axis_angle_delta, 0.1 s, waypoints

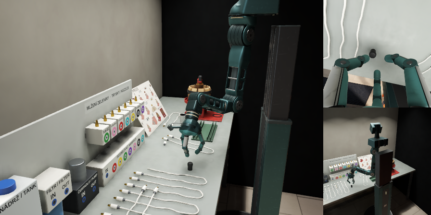R 288 282 87, -1 -2 -100, -30 -95 2, 43, tips 0 -30 152, 26 15 152, -26 15 153. Base. Camera 175 1408 637, 20 -94 -29, -98 -21 -1

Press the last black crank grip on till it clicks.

position: -0.3 1.7 -1.7; rotation: 0.37 -0.16 0.92 2.4; gripper: 4.4; thumb: 0.0 0.0 -0.1; index: 0.0 0.0 0.0; middle: 0.0 0.0 -0.1
base: 0.0 0.0 -0.1
